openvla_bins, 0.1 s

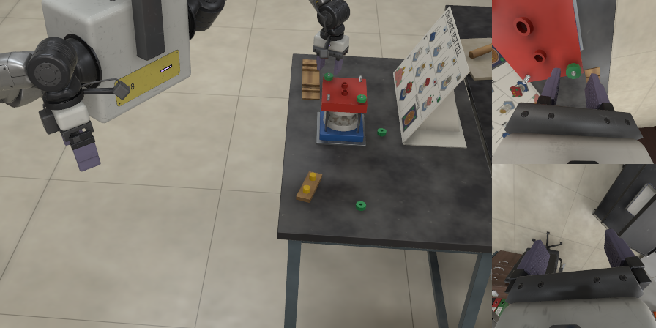R -302 -28 1308, 14 81 57, 45 46 -77, 94. L 253 -296 2172, 0 79 61, -88 -29 38, 44. Base. Camera 2088, 0 -79 -61

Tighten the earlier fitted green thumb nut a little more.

128 128 128 128 128 128 255 128 133 132 128 127 127 118 128 128 128
